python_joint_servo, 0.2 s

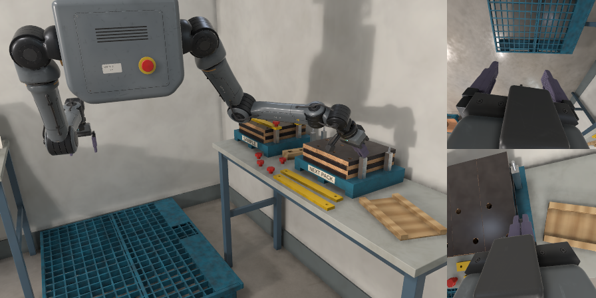R joints 25 27 129 91 4 -72 -65, -87 -810 1014, 10 -64 -77, -99 -16 0, 6. L joints 17 -1 -5 86 3 -102 2, 525 214 977, 0 0 -100, 0 -100 0, 94. Torso joints 613. Base. Camera -1128 45 1501, 90 -27 -34, -30 -95 -5
right.servo_j([0.433, 0.463, 2.259, 1.583, 0.074, -1.248, -1.140])
right.gripper.move(0.006)
left.servo_j([0.288, -0.012, -0.082, 1.496, 0.055, -1.784, 0.028])
left.gripper.move(0.094)
torso.move(0.613)
base.move(0.000, 0.000, 0.000)

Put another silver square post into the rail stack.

right.servo_j([0.436, 0.466, 2.277, 1.561, 0.060, -1.226, -1.145])
right.gripper.move(0.000)
